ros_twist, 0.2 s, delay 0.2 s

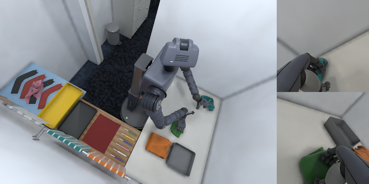R 471 -54 809, 2 -2 -100, 62 -78 3, 51, tips 14 13 124, 21 80 125, 4 80 125, -13 80 121, -28 82 109. L 574 232 887, 24 8 -97, -92 -31 -26, 28, tips 15 -25 125, 21 -69 125, 4 -68 125, -12 -68 122, -27 -71 109. Base. Camera 48 -497 2085, -10 38 -92, 85 51 12

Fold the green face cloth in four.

right_twist: {linear: {x: -0.016, y: 0.065, z: -0.003}, angular: {x: 0.00, y: 0.00, z: 0.00}}
right_gripper: {position: 0.051}
right_thumb: {thumb_x: 0.005, thumb_y: 0.001, thumb_z: 0.002}
right_index: {index_x: 0.000, index_y: 0.000, index_z: 0.000}
right_middle: {middle_x: 0.000, middle_y: 0.000, middle_z: 0.000}
right_ring: {ring_x: 0.000, ring_y: 0.000, ring_z: 0.000}
right_little: {little_x: 0.000, little_y: 0.000, little_z: 0.000}
left_twist: {linear: {x: 0.000, y: 0.000, z: 0.000}, angular: {x: 0.00, y: 0.00, z: 0.00}}
left_gripper: {position: 0.028}
left_thumb: {thumb_x: 0.000, thumb_y: 0.000, thumb_z: 0.000}
left_index: {index_x: 0.000, index_y: 0.000, index_z: 0.000}
left_middle: {middle_x: 0.000, middle_y: 0.000, middle_z: 0.000}
left_ring: {ring_x: 0.000, ring_y: 0.000, ring_z: 0.000}
left_little: {little_x: 0.000, little_y: 0.000, little_z: 0.000}
cmd_vel: {linear: {x: 0.000, y: 0.000}, angular: {z: 0.00}}
